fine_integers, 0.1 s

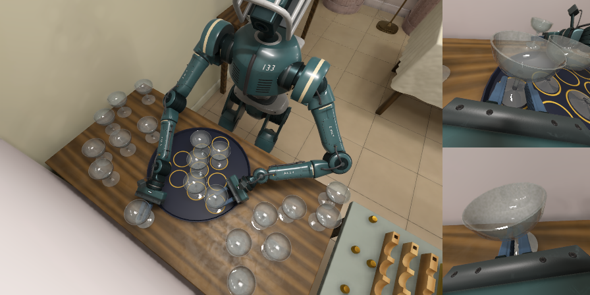R 760 -88 41, 91 21 -37, 22 -97 0, 9. L 538 122 36, 80 -48 -37, -52 -86 0, 37. Base. Camera 780 261 937, -45 -26 -86, -55 84 3
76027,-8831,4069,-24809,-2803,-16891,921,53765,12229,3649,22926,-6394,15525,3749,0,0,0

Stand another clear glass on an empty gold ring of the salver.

74933,-8959,5469,-24662,-3114,-16790,666,51225,14063,4141,23328,-5672,15943,3749,-12,-1,0
